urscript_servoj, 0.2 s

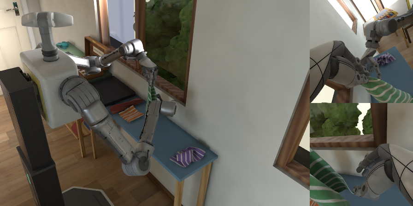R joints 17 30 -22 116 41 -59 55, 617 -122 180, -1 71 -71, 100 1 0, 31, tips 15 27 134, 25 75 136, 7 74 135, -11 43 71. L joints 51 28 -35 116 71 -76 -4, 576 -42 334, 4 -20 -98, -17 96 -20, 0, tips 17 -42 136, 26 -52 135, 7 -52 136, -11 -46 60. Torso joints 812. Base. Camera -283 -1148 1137, 52 65 -56, 79 -61 3
servoj([0.2881, 0.5200, -0.3923, 2.0162, 0.7221, -1.0304, 0.9547]) # right
rq_move(178) # right
set_thumb([0.015, 0.027, 0.134]) # right
set_index([0.025, 0.075, 0.136]) # right
set_middle([0.007, 0.074, 0.135]) # right
set_ring([-0.011, 0.043, 0.071]) # right
servoj([0.8949, 0.4912, -0.6078, 2.0224, 1.2335, -1.3312, -0.0663]) # left
rq_move(255) # left
set_thumb([0.017, -0.042, 0.136]) # left
set_index([0.026, -0.052, 0.135]) # left
set_middle([0.007, -0.052, 0.136]) # left
set_ring([-0.011, -0.046, 0.060]) # left
set_torso([0.812])
set_base([0.000, 0.000, 0.0000])

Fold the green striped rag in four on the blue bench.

servoj([0.2875, 0.4877, -0.4152, 1.9932, 0.6852, -1.0165, 0.9541]) # right
rq_move(180) # right
set_thumb([0.019, -0.058, 0.131]) # left
set_index([0.024, -0.047, 0.133]) # left
set_middle([0.006, -0.046, 0.132]) # left
set_base([0.000, 0.000, -0.0005])
